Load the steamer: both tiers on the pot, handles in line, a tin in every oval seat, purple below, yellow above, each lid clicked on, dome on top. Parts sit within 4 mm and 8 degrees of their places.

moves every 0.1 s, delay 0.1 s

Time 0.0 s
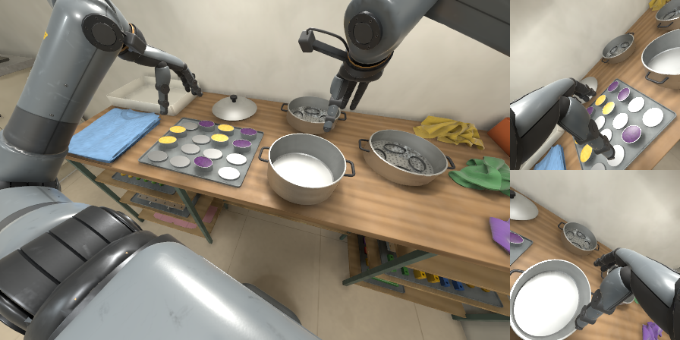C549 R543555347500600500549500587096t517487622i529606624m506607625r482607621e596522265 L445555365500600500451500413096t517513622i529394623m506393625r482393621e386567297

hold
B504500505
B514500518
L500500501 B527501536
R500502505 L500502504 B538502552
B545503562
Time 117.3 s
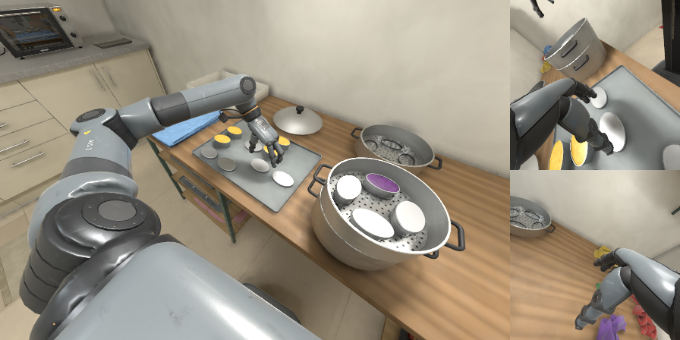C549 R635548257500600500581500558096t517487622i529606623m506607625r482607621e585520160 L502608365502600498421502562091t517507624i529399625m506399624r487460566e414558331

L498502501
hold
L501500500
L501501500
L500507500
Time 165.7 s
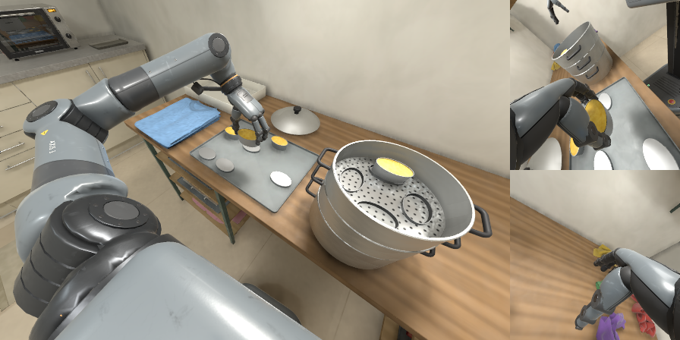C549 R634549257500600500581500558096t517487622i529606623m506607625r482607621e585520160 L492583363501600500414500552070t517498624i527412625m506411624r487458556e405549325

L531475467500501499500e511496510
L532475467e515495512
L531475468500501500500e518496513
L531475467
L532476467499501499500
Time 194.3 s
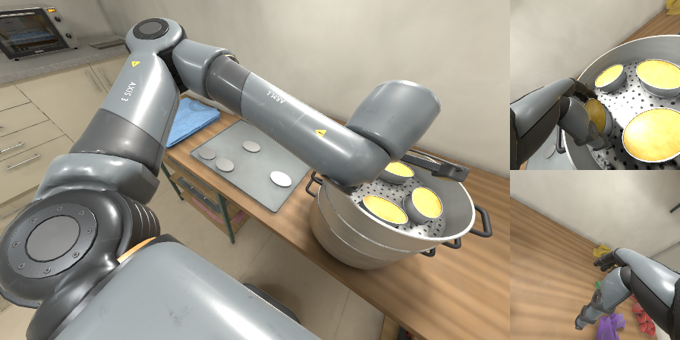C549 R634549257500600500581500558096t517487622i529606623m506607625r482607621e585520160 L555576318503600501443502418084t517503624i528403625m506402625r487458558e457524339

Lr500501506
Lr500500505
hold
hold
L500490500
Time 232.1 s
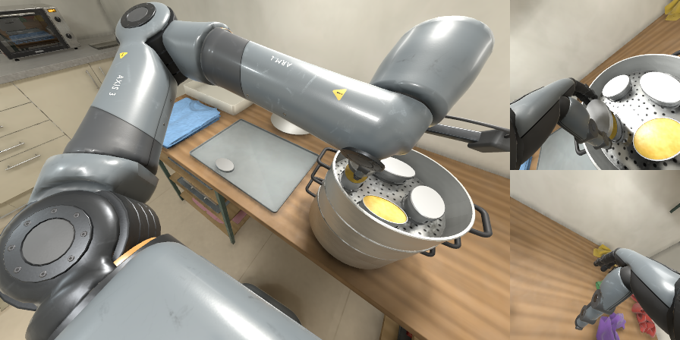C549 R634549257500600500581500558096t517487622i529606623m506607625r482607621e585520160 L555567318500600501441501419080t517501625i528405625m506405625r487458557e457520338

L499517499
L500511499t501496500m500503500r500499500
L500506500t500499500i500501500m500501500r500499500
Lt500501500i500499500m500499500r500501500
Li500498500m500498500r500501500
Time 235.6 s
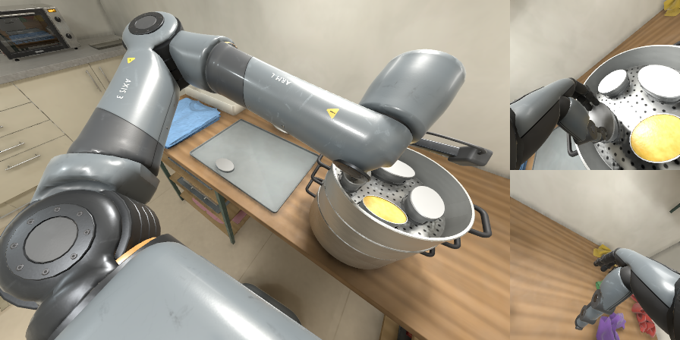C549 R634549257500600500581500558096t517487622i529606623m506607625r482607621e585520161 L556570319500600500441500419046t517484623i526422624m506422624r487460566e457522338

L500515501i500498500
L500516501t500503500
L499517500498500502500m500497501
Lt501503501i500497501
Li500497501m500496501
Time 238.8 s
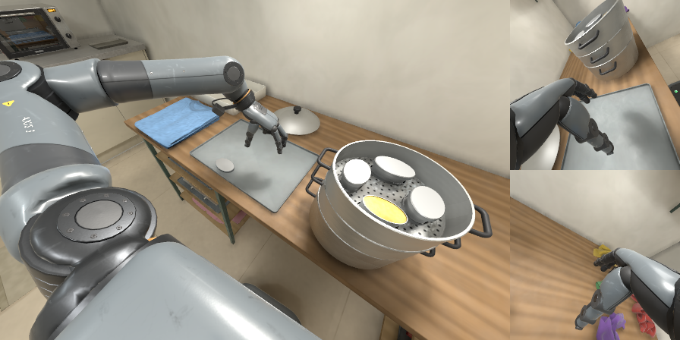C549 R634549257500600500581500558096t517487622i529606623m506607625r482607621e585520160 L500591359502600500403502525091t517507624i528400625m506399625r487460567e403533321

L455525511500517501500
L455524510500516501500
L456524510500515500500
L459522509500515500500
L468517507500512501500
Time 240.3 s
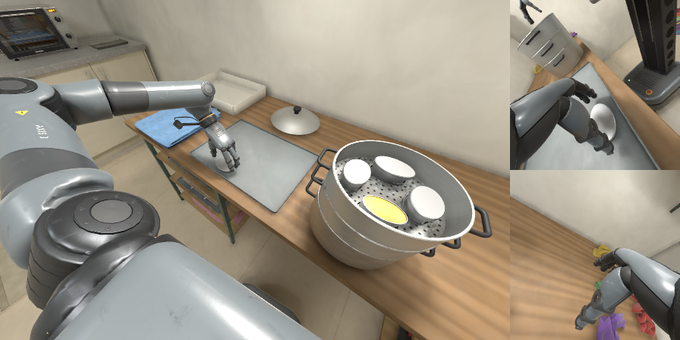C549 R634549257500600500581500558096t517487622i529606623m506607625r482607621e585520160 L466617367501600499422502563091t517507624i528400625m506399625r487460567e401538319

L500514499
L500508500
L500502500
Lt500494500i499505500m500505500
Lt500489500i499511500m500510500
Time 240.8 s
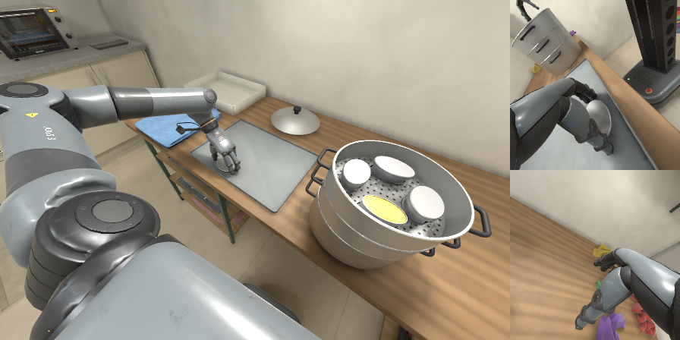C549 R634549257500600500581500558096t517487622i529606623m506607625r482607621e585520161 L466621367502600499422502563091t517507624i528400625m506399625r487460567e401540321

Lt500488500i499511500m500512500
Lt500493501i500499500m500502500
Li500499500m500499500r500500499
Lt500491502i500503501m500501500r500500497
L500502500i500506500
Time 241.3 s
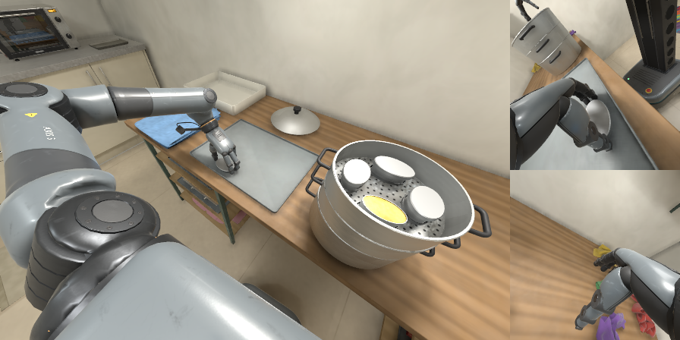C549 R634549257500600500581500558096t517487622i529606623m506607625r482607621e585520161 L466621367501600499422502563081t517503624i528405625m506404624r487460566e401540320

Lt500490501m500504500r500500497
Lr500500497
Lr500500497
Lt501489501i500505501m500504500r500500497
L500497500r500500497
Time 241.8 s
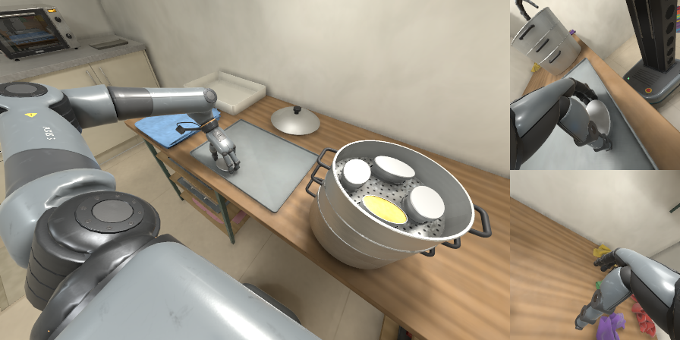C549 R634549257500600500581500558096t517487622i529606623m506607625r482607621e585520161 L466621367501600499422501563079t517502624i528407625m506405624r487460561e401540320

L500487500
L505477496i500506501r500499497
L514471489
L522469482
L528469478r500499499
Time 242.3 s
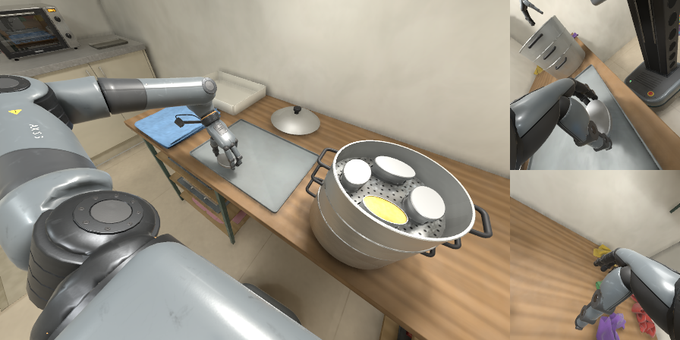C549 R635549257500600500581500558096t517487622i529606623m506607625r482607621e586520160 L470611364501600499422502563078t517501624i528407625m506406624r487459558e400537318

L531469475
L533469474499499500500
L532470474e503490500
L532469474
L533469475
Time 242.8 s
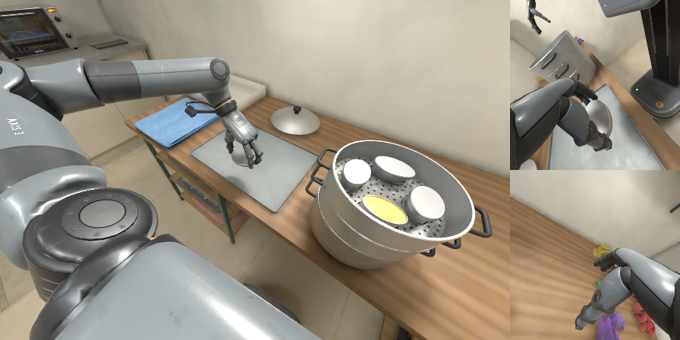C549 R634549257500600500581500558096t517487622i529606623m506607625r482607621e585520160 L489592349501600498422502562078t517501624i528407625m506406624r487458557e401531317

L532470475
L532470475500499499500
L532469474
L533469474
L532469475
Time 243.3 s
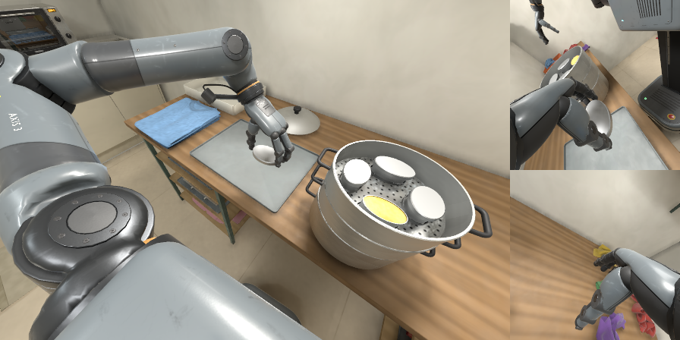C549 R634549257500600500581500558096t517487622i529606623m506607625r482607621e585520160 L505577337501600499421502561078t517501624i528407625m506406624r487458557e405530321

L533471474500499500500
L535473473e525495517
L536478472e528494517
L538484470e532495517
L539490469
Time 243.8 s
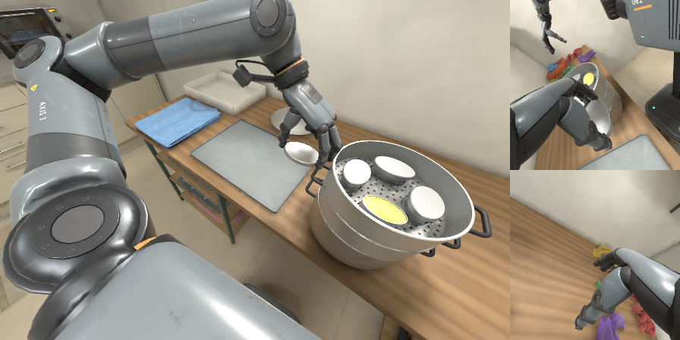C549 R634549257500600500581500558096t517487622i529606623m506607625r482607621e585520160 L524562322501600499420501561078t517501624i528407625m506406624r487458557e417528330

L540495469500499499500
L540498469
L541499468e542493510
L540500469500499500500e543492507
L538500470e541493504
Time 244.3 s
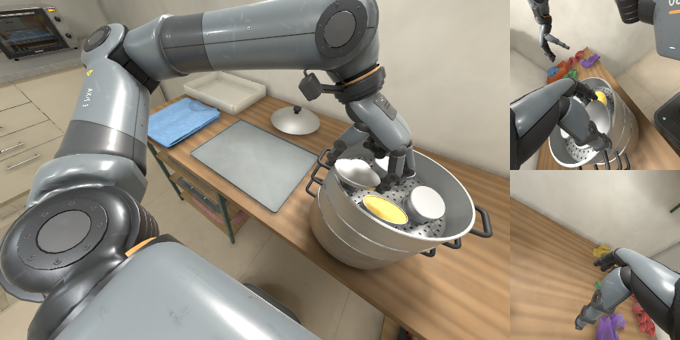C549 R634549257500600499581500558096t517487622i529606623m506607625r482607621e585520160 L546560304501600499420501560078t517501624i528407625m506406624r487458557e439526338

L532500475e535494501
L524500482e525495499
L514500490
L505500496
L500500500
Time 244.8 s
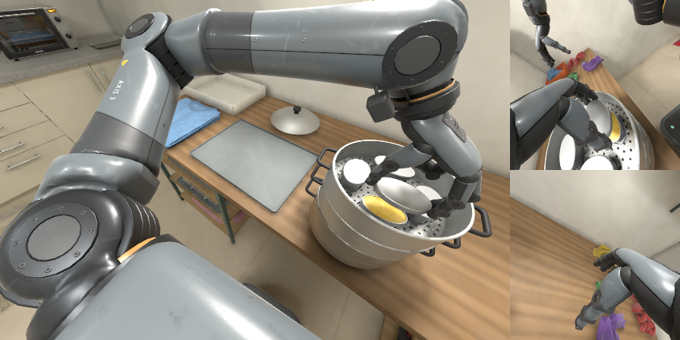C549 R634549257500600500581500558096t517487622i529606623m506607625r482607621e585520161 L559560294501600499419501559078t517501624i528407625m506406624r487458557e456522338

hold
hold
hold
L499507500500499499500
L499513500
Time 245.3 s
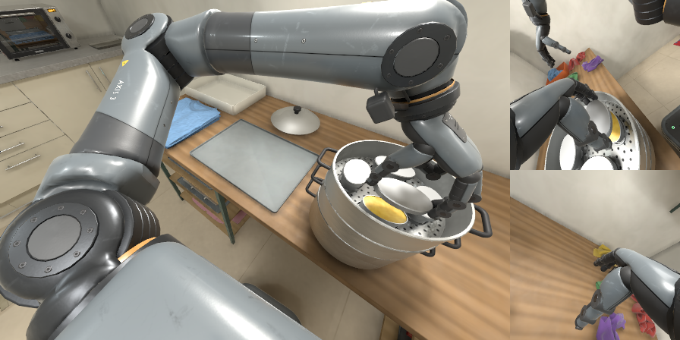C549 R634549257500600500581500558096t517487622i529606623m506607625r482607621e585520160 L559560294501600499419502559078t517501624i528407625m506406624r487458557e456522338

L498517501499499499500
L498518501499500498500
L499518500
L500515499
L500511499
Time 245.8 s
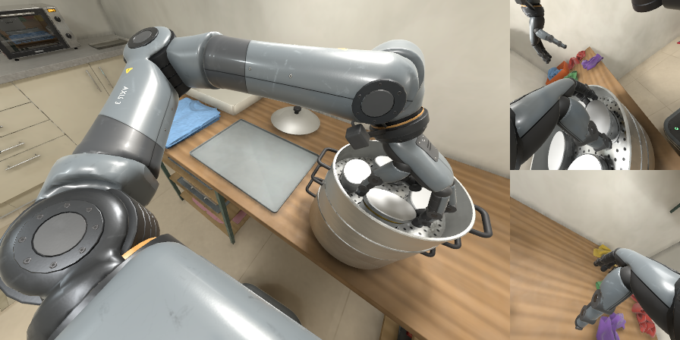C549 R634549257500600500581500558096t517487622i529606623m506607625r482607621e585520160 L559570294503600498419504558078t517501624i528407625m506406624r487458557e454527340

L500507500t501493500i500504500m500503500r500499500
Lt500498500i500501500m500501500r500499500
L500501500t500501500i500499500m500499500r500501500
Lt500501500i500499500m500498500r500501500
Lt500501500i500498500m500498500
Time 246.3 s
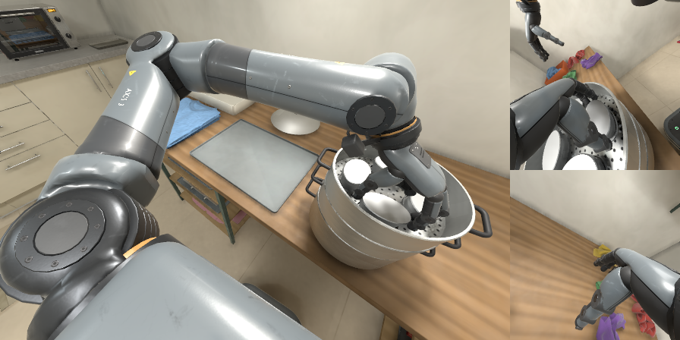C549 R634549257500600500581500558096t517487622i529606623m506607625r482607621e585520160 L559572294503600498419504558082t517503623i528406625m506404624r487458557e454528340

Lt500502500i500497500m500497500
hold
Li500498500m500497500r500501503
Li500499500r500501505
Lt500501500i500499500m500499500r500501505
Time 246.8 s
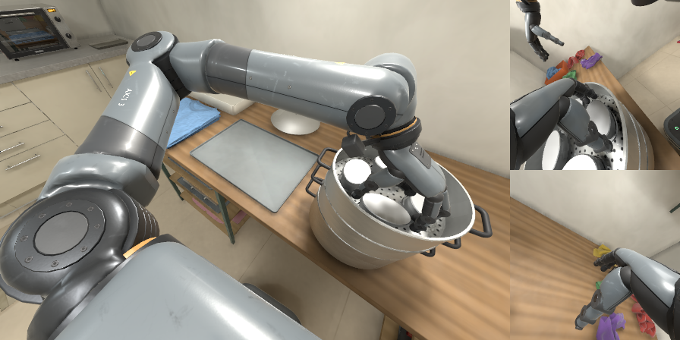C549 R634549257500600500581500558096t517487622i529606623m506607625r482607621e585520160 L559572294503600498419504558087t517505623i528402625m506401624r487459558e454528340

Li500499500r500501506
Lr500500505
Lr500500504
hold
hold
L499494500
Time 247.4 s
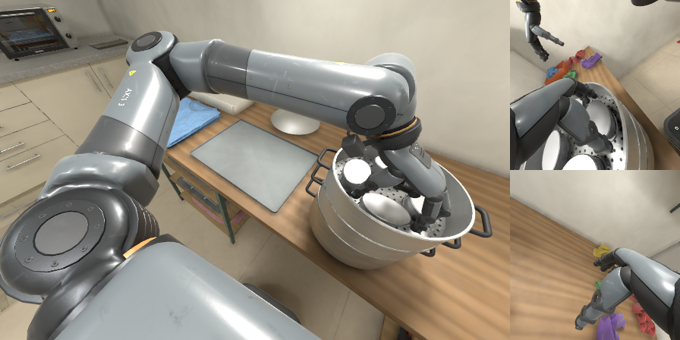C549 R634549257500600500581500558096t517487622i529606623m506607625r482607621e585520160 L559572294503600498419504558089t516506623i528401625m506400624r487460566e454528340

L499489500t500496500i500502500m500503500
L501489500t500490500i499508500m500509500e501492498
L501493500t500487500i499511500m500512500e502493498
L502495500501500501500t500488500i499511500m500512500e503496499
L502496500t500489500i499511500m500512500
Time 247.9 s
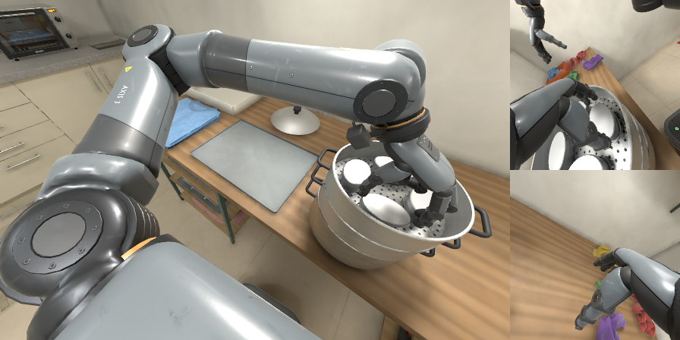C549 R634549257500600500581500558096t517487622i529606623m506607625r482607621e585520160 L559568294503600498419504558069t517496623i527410625m506410624r487460566e455525340

L501497500501500501500t500494500i500504500m500505500
L501498500t500495500i500504500m500505500
L501500500t500499500i500500499m500501500
L500501500t500496500i500503500m500503500r500500499
L500502500t500499500i500503500r500500501
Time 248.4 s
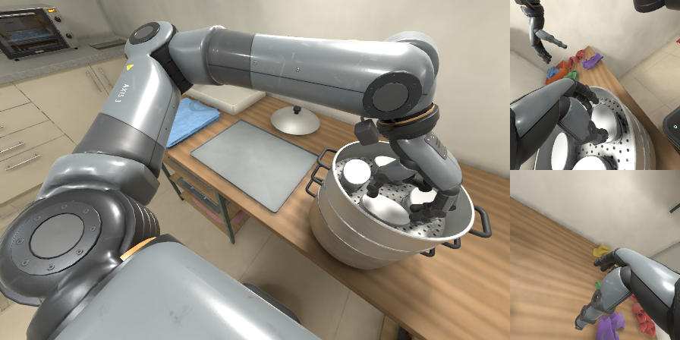C549 R634549257500600500581500558096t517487622i529606623m506607625r482607621e585520160 L560567294502600499419502558052t517487623i527418625m506419624r487460566e456525339

L500502500t500497500i500502500m500502500r500501500
L500503500500500501500t500501500i500501500r500500501
L500503500
L500504500t500501500
L500506500m500499500
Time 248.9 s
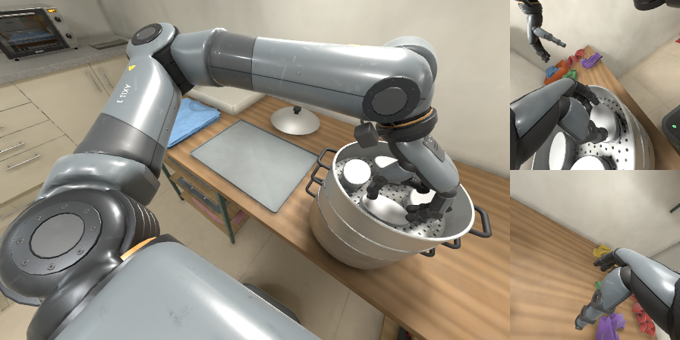C549 R634549257500600500581500558096t517487622i529606623m506607625r482607621e585520160 L560569294501600499419501558049t517486623i527420625m506421624r487460567e456525339

L500507500501500501500
L500508500
L499511500501500501500
L499514500
L500516500500500502500
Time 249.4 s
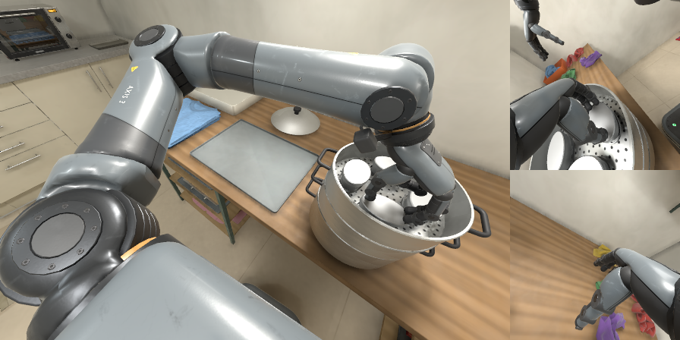C549 R635549257500600500581500558096t517487622i529606623m506607625r482607621e586520161 L560570295501600501419500558049t517486623i527420625m506421624r487460567e457526340

L500517501
L499517501t501498501
Lm500499501
hold
Lt501497500
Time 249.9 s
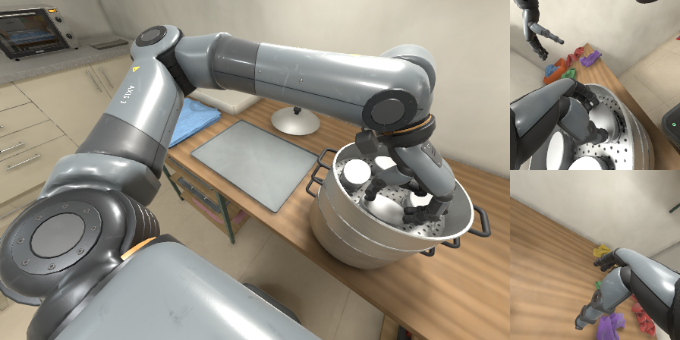C549 R635549257500600500581500558096t517487622i529606623m506607625r482607621e586520161 L561571295500600501419500558049t516487624i526421624m506421624r487460567e458526340

L499515501i500499501m500498501
L499507501
L498495502
L498482504500499501500t501497500e496490497
L496470507501497500500t500503500i500497500m500497500
L489475516501493500500t500505500
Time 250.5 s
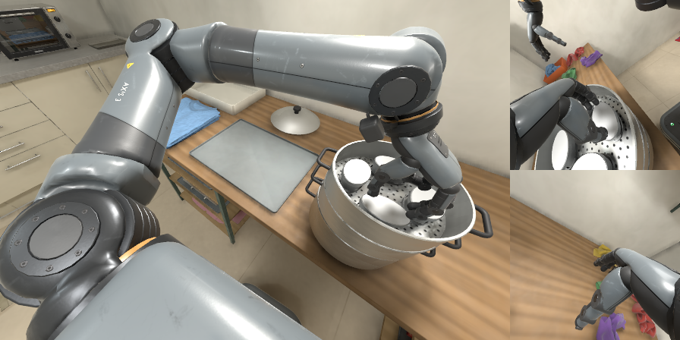C549 R634549257500600500581500558096t517487622i529606623m506607625r482607621e585520160 L559563296499600501417499556049t517485624i527420625m506419625r487460567e456522338

L484487528500488500500
L480496538499484499500
L478500543499482499500
L476501545500482500500e462497492
L476501544500482500500
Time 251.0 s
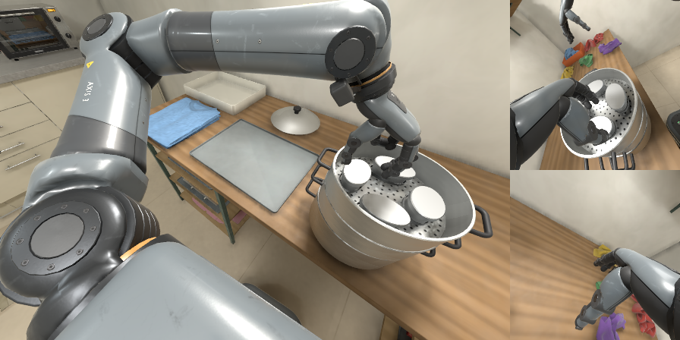C549 R634549257500600500581500558096t517487622i529606623m506607625r482607621e585520160 L550560313500600500406500533056t517489624i527417625m506417625r487460567e441522337

L477502543500481500500
L477504544500481500500
L477505545500482500500
L477507545500482499500
L477508544501482499500
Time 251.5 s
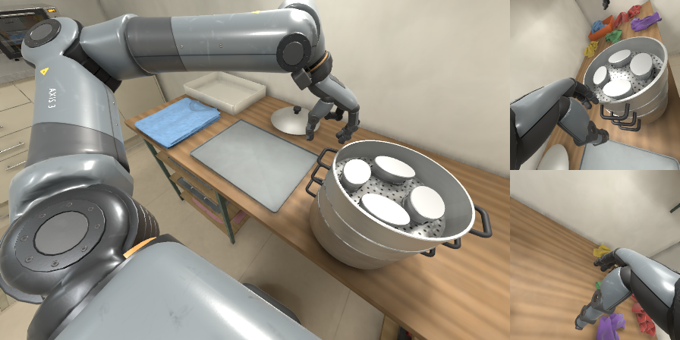C549 R634549257500600500581500558096t517487622i529606623m506607625r482607621e585520160 L537562338501600499400501499056t517489624i527417625m506417625r487460567e424523332

L477509544501481500500
L477511544500481500500e485501491
L477512545500482500500
L477512545501482500500
L477514544501481500500
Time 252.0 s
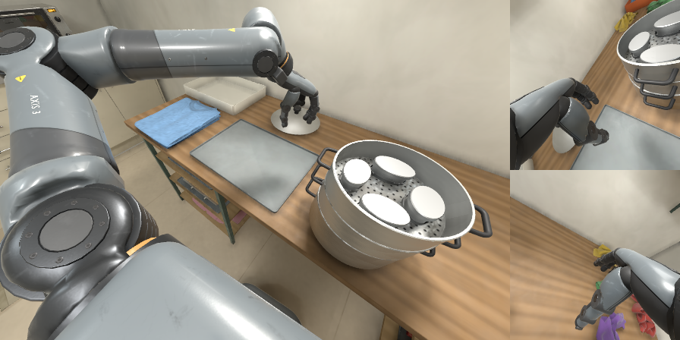C549 R634549257500600500581500558096t517487622i529606623m506607625r482607621e585520160 L524568363502600500407502464056t517489624i527417625m506417625r487460567e415525327

L476515544501481499500
L477515544501482499500
L477515544501482500500
L477515545501481500500
L477515545501481499500e502504503
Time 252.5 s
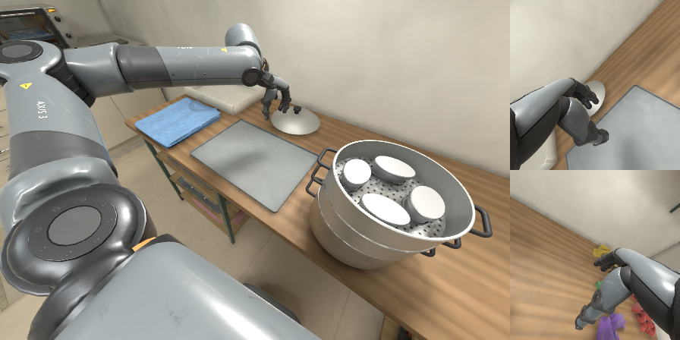C549 R634549257500600500581500558096t517487622i529606623m506607625r482607621e585520160 L511576387502600501425503434056t517489624i527417625m506417625r487460567e412528326

L477516544501481499500e505504505
L478515544501481500500e507507507
L478516544501482500500e509508508
L478515544501482500500e511508509
L478514544501481500500e513509510
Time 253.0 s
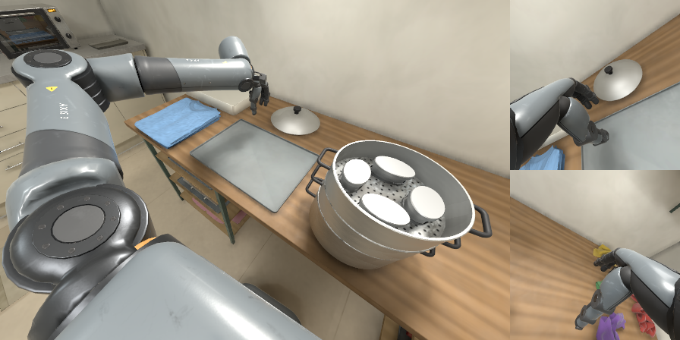C549 R634549257500600500581500558096t517487622i529606623m506607625r482607621e585520160 L498585411502600503452504412056t517489624i527417625m506417625r487460567e415531329

L477515545501481500500e516510511
L478515545501482500500e519512512
L479515543501482500500e522513513
L481514540502483500500e523510511
L485511531502487500500e521509510
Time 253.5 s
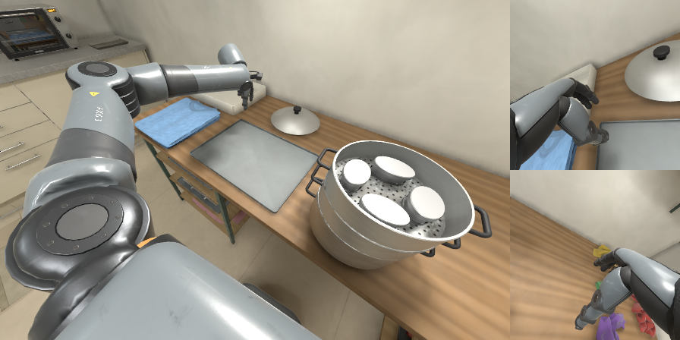C549 R634549257500600500581500558096t517487622i529606623m506607625r482607621e585520160 L486593435501600504485504401056t517489624i527417625m506417625r487460567e424537336

L490506521501491500500
L495503511501495500500
hold
hold
hold
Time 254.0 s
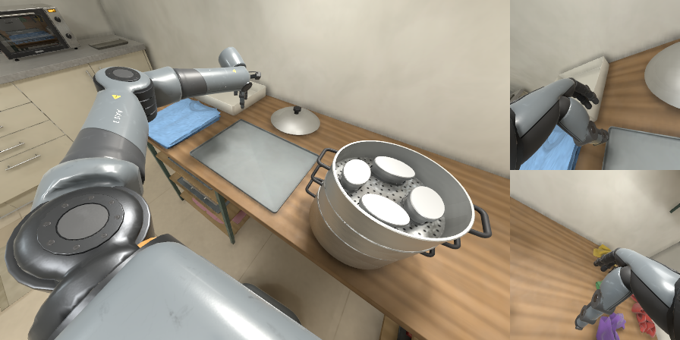C549 R634549257500600500581500558096t517487622i529606623m506607625r482607621e585520160 L482596443501600505497505400056t517489624i527417625m506417625r487460567e431540339

B501500496
B505500482
L502500500 B510500462
R502501500 B514499444
R503502499 L505500500 B516499435
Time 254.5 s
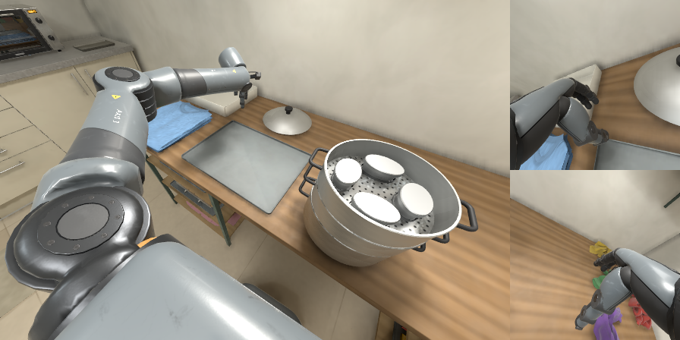C549 R635549257500600499581500558096t517487622i529606623m506607625r482607621e587520162 L482596443501600506497506400056t517489624i527417625m506417625r487460567e429540337

R502501498 L503499500 B516499435
B514499444
B511499458
R498499500 B506500478
R499499501 L497500499
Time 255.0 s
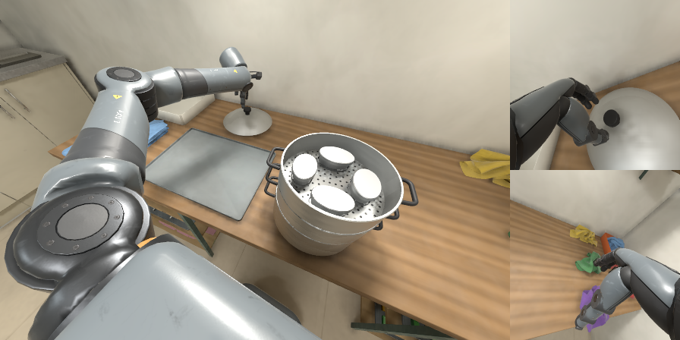C549 R634549256500600500581500558096t517487622i529606623m506607625r482607621e585520161 L482596443500600505497505400056t517489624i527417625m506417625r487460567e430541338

R498499501 L496500499
hold
hold
hold
hold
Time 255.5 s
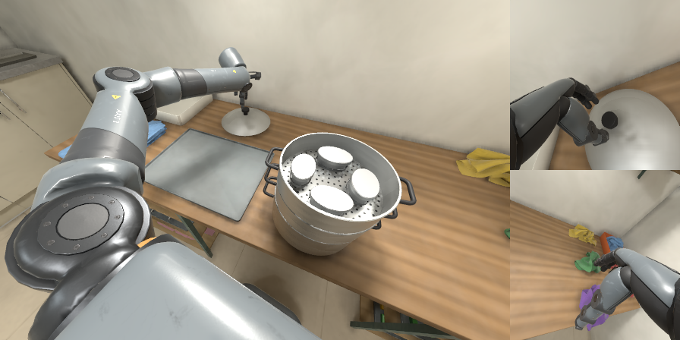C549 R634549257500600500581500558096t517487622i529606623m506607625r482607621e585520160 L482596443501600505497505400056t517489624i527417625m506417625r487460567e431541339

hold
L504506500
L508513501
L507519501
L504522500t500496500i500502500m500503500
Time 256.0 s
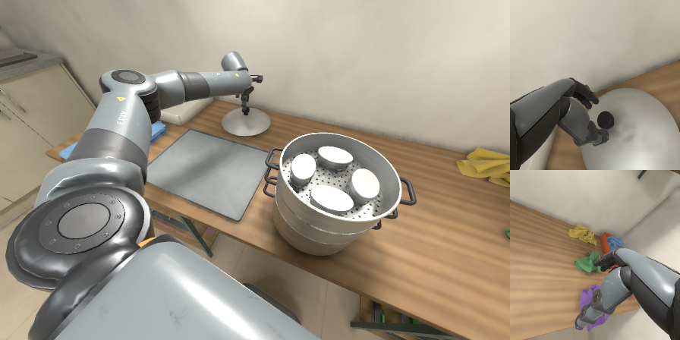C549 R634549257500600500581500558096t517487622i529606623m506607625r482607621e585520160 L484600443501600505497505400056t517489624i527417625m506417625r487460567e433542340

L500521500t500491500i499507500m500509500
L499517500500501500500t500487500i499511500m500512500
L500510500t500489500i499512500m500513500
Lt500490500i499513500m500513500
Lt500490500i499513500m500512500
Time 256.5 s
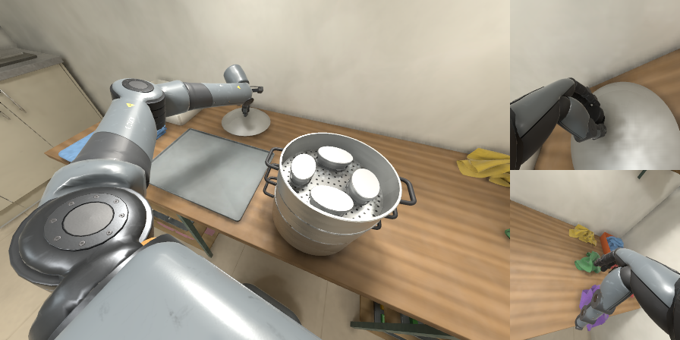C549 R634549257500600500581500558096t517487622i529606623m506607625r482607621e585520160 L484608443500600505496505400031t517477624i526429625m506430625r487460567e434546340

Lt500501500i500502499m500502499
Lt501489497i500506498m500504497r500500498
Lt503476492i499510496m500509495r500500497
Lt503468488i499515495m500513494
Lt503472490i499515495m500513494r500500497
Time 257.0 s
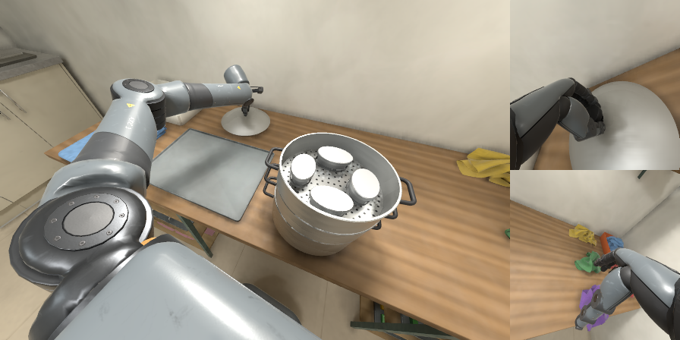C549 R634549257500600500581500558096t517487622i529606623m506607625r482607621e585520160 L484609443500600505496505400020t517471622i525434625m506436624r487460565e434546340

Lt503474490i499518494m500515494r500500497
hold
Lr500500497
hold
hold
Lr500499497
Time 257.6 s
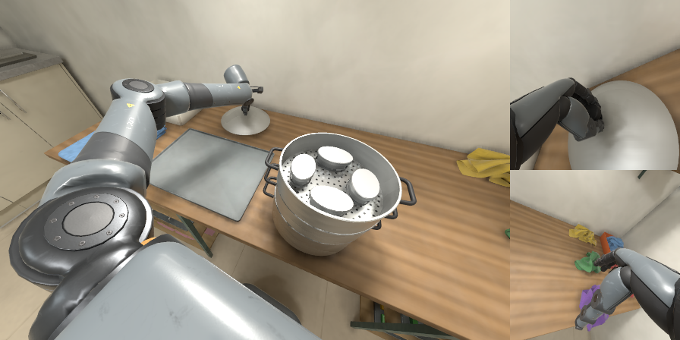C549 R634549257500600500581500558096t517487622i529606623m506607625r482607621e585520160 L484609443500600505496505400018t517470622i525435624m506436624r487460560e434546340

hold
hold
hold
Lt502474491r500499499
L500498499
hold
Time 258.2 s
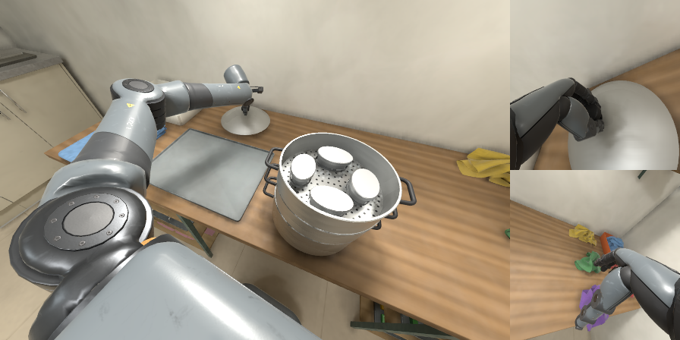C549 R634549257500600500581500558096t517487622i529606623m506607625r482607621e585520160 L484608443501600505496505400018t517470622i525435624m506436624r487458557e434546340

hold
L500488499
L501477497
L504470488
L508468478e485482494
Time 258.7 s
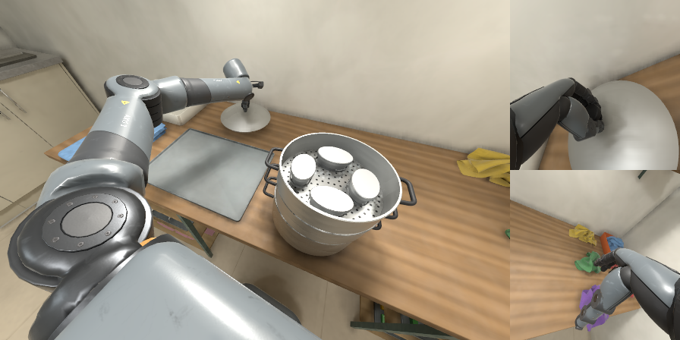C549 R634549257500600499581500558096t517487622i529606623m506607625r482607621e585520160 L485602442501600505496505400018t516471622i525435624m506436624r486458557e433544339

L512467472e485479493
L513470469
L514473468
L514473468499499500500
L514472467
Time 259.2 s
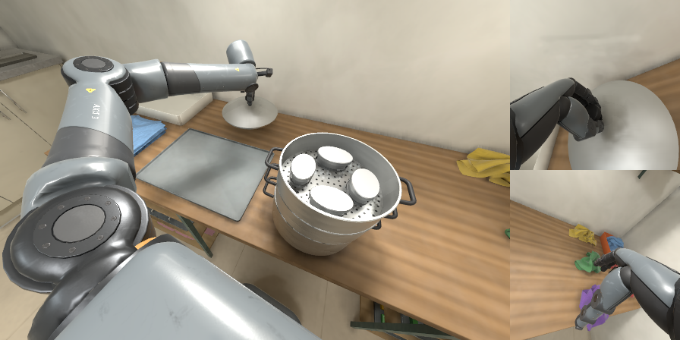C549 R634549257500600499581500558096t517487622i529606623m506607625r482607621e585520160 L491587427501600506496506400018t516471622i525436624m506437624r486458557e425535336

L514472467
L515472467
L515472467
L514472467
L514472467t504473490i499516495m500514494
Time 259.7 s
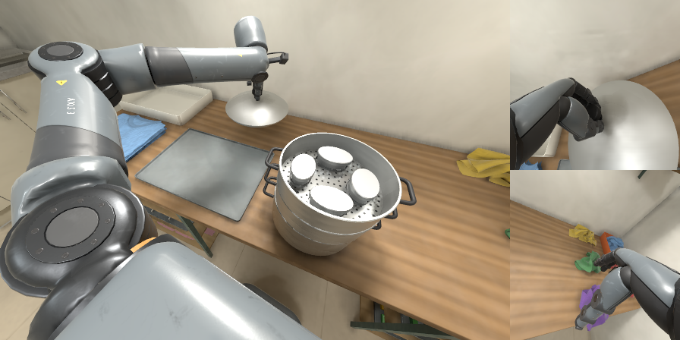C549 R634549257500600499581500558096t517487622i529606623m506607625r482607621e585520160 L500570408501600506497506400018t516471622i525436624m506437624r486458557e420528332

L514472468e502487497
L514472468500499501500e503487497
L515472467e504489498
L515473467e505490499
L515475466e507490500
